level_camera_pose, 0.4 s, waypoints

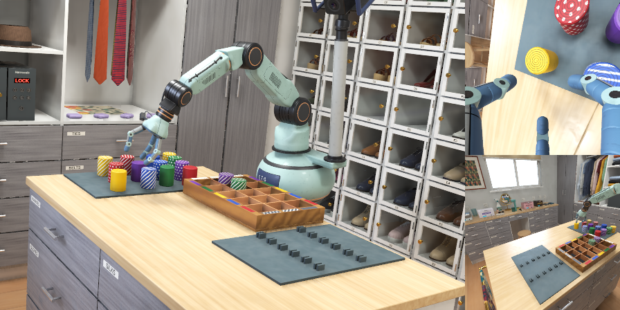R -277 462 2071, -46 88 -14, 84 48 27, 76, tips 0 -46 147, 40 23 146, -40 23 147. Base. Camera 601, 2 20 98, 100 -10 0
R431615768454588486584548527076t500500500i500500500m500500500 B500500500

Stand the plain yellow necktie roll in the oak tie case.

R412619767459590485585543531076
